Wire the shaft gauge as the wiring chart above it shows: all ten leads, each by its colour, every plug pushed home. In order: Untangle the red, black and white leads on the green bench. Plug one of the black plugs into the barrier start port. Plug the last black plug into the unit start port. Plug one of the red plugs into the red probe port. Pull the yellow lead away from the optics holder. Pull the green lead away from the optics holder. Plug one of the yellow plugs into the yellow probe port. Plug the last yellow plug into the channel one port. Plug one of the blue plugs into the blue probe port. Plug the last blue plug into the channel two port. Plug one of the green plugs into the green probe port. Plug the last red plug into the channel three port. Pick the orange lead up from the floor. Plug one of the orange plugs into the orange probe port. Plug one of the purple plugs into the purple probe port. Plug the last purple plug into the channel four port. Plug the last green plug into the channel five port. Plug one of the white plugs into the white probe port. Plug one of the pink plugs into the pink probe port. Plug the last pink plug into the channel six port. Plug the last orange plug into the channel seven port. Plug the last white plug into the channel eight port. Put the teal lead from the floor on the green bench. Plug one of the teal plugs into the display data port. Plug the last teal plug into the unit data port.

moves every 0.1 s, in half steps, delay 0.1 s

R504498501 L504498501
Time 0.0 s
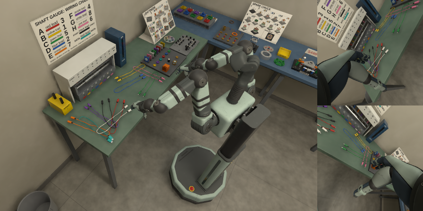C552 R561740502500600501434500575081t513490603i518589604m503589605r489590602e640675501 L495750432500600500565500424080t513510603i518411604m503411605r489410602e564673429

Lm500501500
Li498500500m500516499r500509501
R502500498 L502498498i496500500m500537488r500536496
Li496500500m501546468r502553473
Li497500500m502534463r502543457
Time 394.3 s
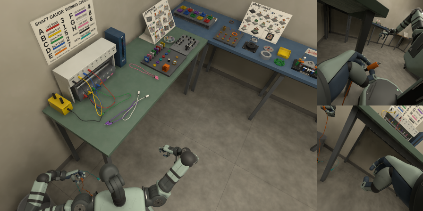C552 R538855417458591499425466556013t514521591i514558592m505537563r492534555e566769371 L407855364580534451448500415002t513472589i515452591m506462553r492464547e352834299

R500476500e501476504 L500476500e499468504
R500482500e500484500 L500484498e500482502
R500488498e500492498 L500490498e500492502
hold
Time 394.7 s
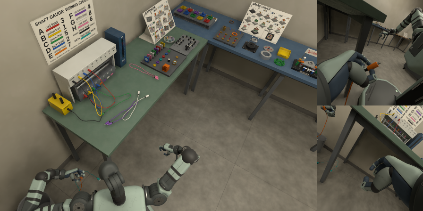C552 R538851418458591499425466556013t514521591i514558592m505537563r492534555e567765372 L407851364580534451448500415002t513472589i515452591m506462553r492464547e352829299

hold
hold
L500496498
R502494498 L500494498
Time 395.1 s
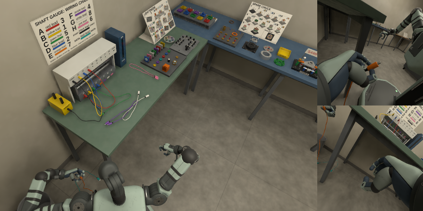C552 R538850417458591499425466556013t514521591i514558592m505537563r492534555e567765371 L407850364580534451448500415002t513472589i515452591m506462553r492464547e352829299

R502490498e500492502 L500490498e500490502
R500482500e500484502 L502482498e500482502
R500476500e500478502 L502476498e500474502
R500470498e500472500 L500470498e500470502
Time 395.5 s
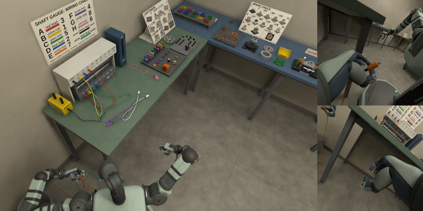C552 R538848418458591499425466556013t514521591i514558592m505537563r492534555e567762371 L407848364580534451448500415002t513472589i515452591m506462553r492464547e352826299

R500464498e500464502 L500462498e500462502
R500458498e500458502 L500456498e500456502
R500452498e500454500 L500452498e500454502
R500446498e499450496 L500446498e500454502
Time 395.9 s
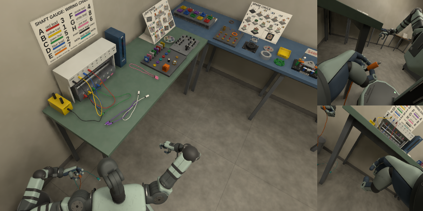C552 R538840418458591499425466556013t514521591i514558592m505537563r492534555e567754371 L407840364580534451448500415002t513472589i515452591m506462553r492464547e352818299

R500442498e497450495 L500444498e500454502
R500448498e498452498 L500448498e500454502
R502450498e500454500 L500450498e500452502
R500452498e500454500 L500450500e500452502
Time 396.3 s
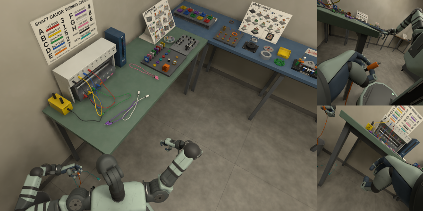C552 R538830417458591499425466556013t514521591i514558592m505537563r492534555e566746371 L407830364580534451448500415002t513472589i515452591m506462553r492464547e352811299

R500452498e500454500 L502452498e500454502
R500454498e500456500 L500452498e500454502
R500456498e500458502 L500456498e500454502
R500456498e500458502 L500456498e500454502
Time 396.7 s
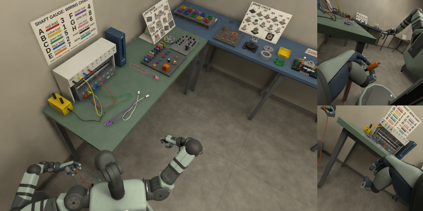C552 R538819417458591499425466556013t514521591i514558592m505537563r492534555e566734370 L407819364580534451448500415002t513472589i515452591m506462553r492464547e352799299

R500454498e500456500 L502454498e500454502
R502454498e500456500 L500454498e500454502
R502458498e502458502 L500458498e499456504
R500456500e502456502 L500454498e499454504
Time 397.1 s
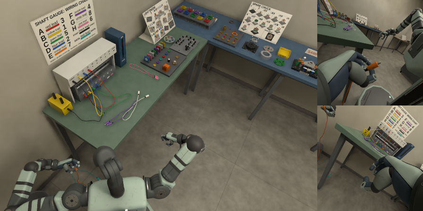C552 R538810417458591499425466556013t514521591i514558592m505537563r492534555e566725371 L407810364580534451448500415002t513472589i515452591m506462553r492464547e352790299

R500452500e500454500 L500450498e500452502
R500452498e500454500 L500454498e500452502
R501452496e500454500 L500452498e500452502
R500452498e498454500 L500450498e500452502
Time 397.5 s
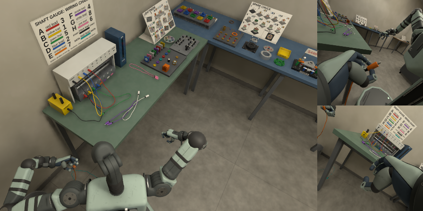C552 R538800418458591499425466556013t514521591i514558592m505537563r492534555e566715371 L407801364580534451448500415002t513472589i515452591m506462553r492464547e352780299

R500452498e498456500 L502452498e500454502
R500456498e500458502 L502456498e500456502
R500454498e500456500 L500456498e499456504
R502456498e502458502 L500456498e500454502
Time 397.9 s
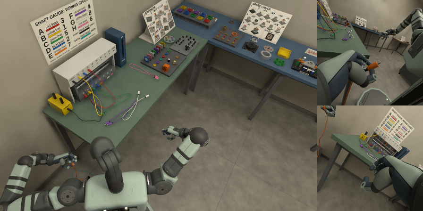C552 R538791417458591499425466556013t514521591i514558592m505537563r492534555e566706370 L407791364580534451448500415002t513472589i515452591m506462553r492464547e352771299

R502454498e500456500 L500454498e500454502
R500458498e500458502 L500456498e500454502
R500456498e500458500 L500454498e500456502
R500458498e500458502 L500458498e500456502
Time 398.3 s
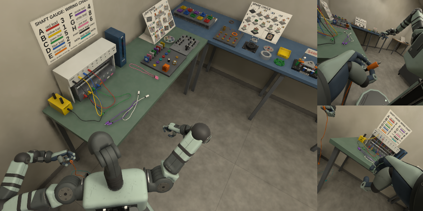C552 R538782418458591499425466556013t514521591i514558592m505537563r492534555e566697371 L407782364580534451448500415002t513472589i515452591m506462553r492464547e352761299

R500454498e500456500 L500454498e500456502
R500454498e500456500 L500454498e500454502
R500454498e500456500 L502454498e500454502
R502456498e500458502 L503456496e500454502
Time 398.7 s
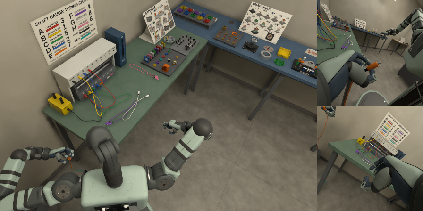C552 R538774418458591499425466556013t514521591i514558592m505537563r492534555e566690371 L407774365580534451448500415002t513472589i515452591m506462553r492464547e352755299

R502456498e500458502 L500456498e500456502
R500456498e500458500 L500456498e500456502
R500458498e500458500 L500458498e500456502
R500456498e500458500 L501456496e500456502
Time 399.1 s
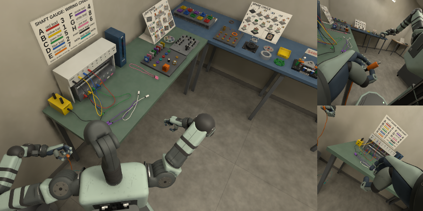C552 R538765418458591499425466556013t514521591i514558592m505537563r492534555e566681371 L407765365580534451448500415002t513472589i515452591m506462553r492464547e352746299

R501456496e500458502 L500456498e500456502
R501458496e500458502 L502456498e499456504
R500462498e503462505 L502462498e499454504
R502468498e505464507 L500468498e499454504
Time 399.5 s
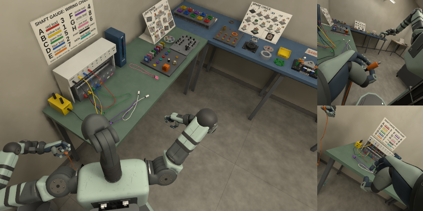C552 R538755417458591499425466556013t514521591i514558592m505537563r492534555e566670371 L407755365580534451448500415002t513472589i515452591m506462553r492464547e352734299

R502474498e503472505 L500474498e500464502
R500482498e500482502 L500480498e500478502
R500488498e498492500 L500488498
hold
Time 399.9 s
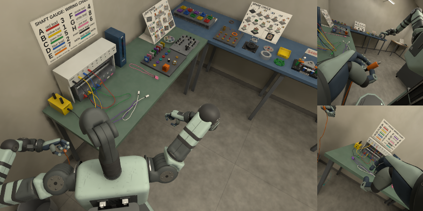C552 R538751418458591499425466556013t514521591i514558592m505537563r492534555e567666372 L407751365580534451448500415002t513472589i515452591m506462553r492464547e352729299

hold
hold
hold
hold
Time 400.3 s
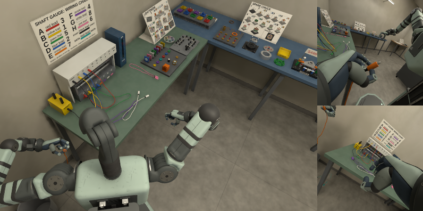C552 R538750418458591499425466556013t514521591i514558592m505537563r492534555e567665371 L407750365580534451448500415002t513472589i515452591m506462553r492464547e352729299

hold
hold
hold
hold
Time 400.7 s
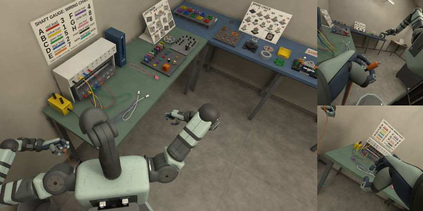C552 R538750418458591499425466556013t514521591i514558592m505537563r492534555e567665371 L407750365580534451448500415002t513472589i515452591m506462553r492464547e352729299

hold
hold
hold
hold
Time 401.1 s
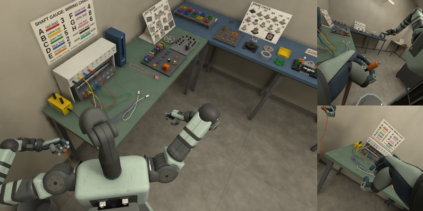C552 R538750418458591499425466556013t514521591i514558592m505537563r492534555e567665371 L407750365580534451448500415002t513472589i515452591m506462553r492464547e352729299

hold
hold
hold
hold
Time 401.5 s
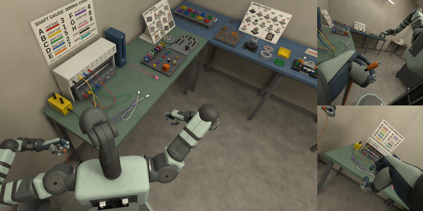C552 R538750418458591499425466556013t514521591i514558592m505537563r492534555e567665371 L407750365580534451448500415002t513472589i515452591m506462553r492464547e352729299

hold
hold
hold
hold
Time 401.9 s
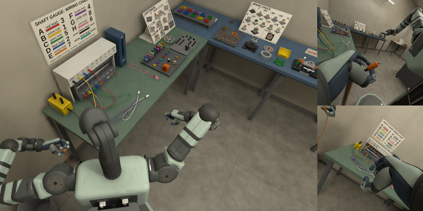C552 R538750418458591499425466556013t514521591i514558592m505537563r492534555e567665371 L407750365580534451448500415002t513472589i515452591m506462553r492464547e352729299

hold
hold
hold
hold
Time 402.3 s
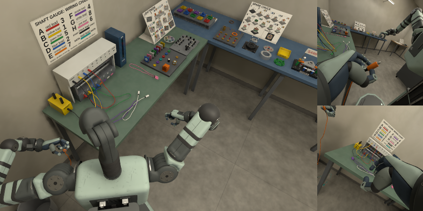C552 R538750418458591499425466556013t514521591i514558592m505537563r492534555e567665371 L407750365580534451448500415002t513472589i515452591m506462553r492464547e352729299

hold
hold
hold
hold
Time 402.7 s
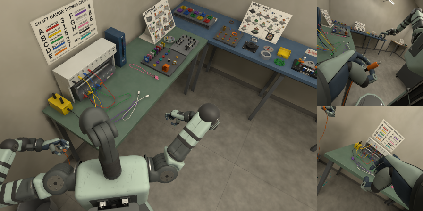C552 R538750418458591499425466556013t514521591i514558592m505537563r492534555e567665371 L407750365580534451448500415002t513472589i515452591m506462553r492464547e352729299

hold
hold
hold
hold
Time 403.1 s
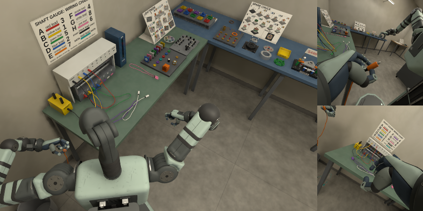C552 R538750418458591499425466556013t514521591i514558592m505537563r492534555e567665371 L407750365580534451448500415002t513472589i515452591m506462553r492464547e352729299

hold
hold
hold
hold
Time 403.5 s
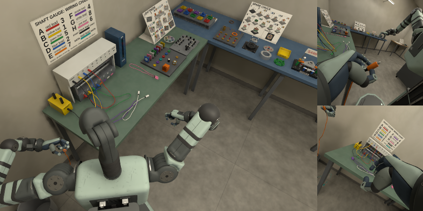C552 R538750418458591499425466556013t514521591i514558592m505537563r492534555e567665371 L407750365580534451448500415002t513472589i515452591m506462553r492464547e352729299

hold
hold
hold
hold
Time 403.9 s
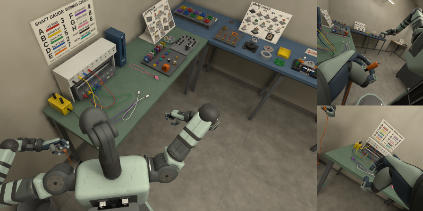C552 R538750418458591499425466556013t514521591i514558592m505537563r492534555e567665371 L407750365580534451448500415002t513472589i515452591m506462553r492464547e352729299

L503496496
L502482498
L502464500
L504442503498498498500
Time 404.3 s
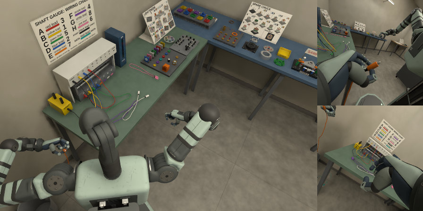C552 R538750418458591499425466556013t514521591i514558592m505537563r492534555e567665371 L407749365580534451448500415002t513472589i515452591m506462553r492464547e352729299

L505428505497496495500
L505412505497494493500
L505402507497494493500
L505396507497494493500
